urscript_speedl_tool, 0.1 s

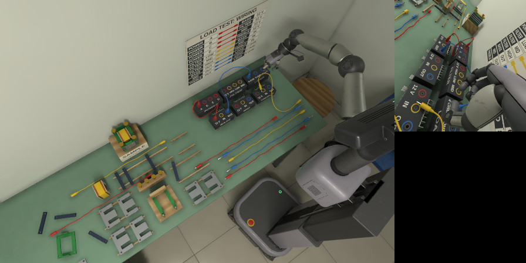R 373 1142 826, 2 99 -13, -96 -2 -28, 11, tips 14 23 90, 15 56 92, 5 36 62, -8 34 55. Base. Camera 1329, 1 92 40, 100 -1 0

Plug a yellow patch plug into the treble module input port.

speedl(in_tool([0.005, 0.004, -0.002, 0.00, 0.00, 0.00]), a=5)
rq_move(219)
set_thumb([0.000, 0.000, 0.000])
set_index([0.000, 0.000, 0.000])
set_middle([0.000, 0.000, 0.000])
set_ring([0.000, 0.000, 0.000])
set_base([0.000, 0.000, 0.00])
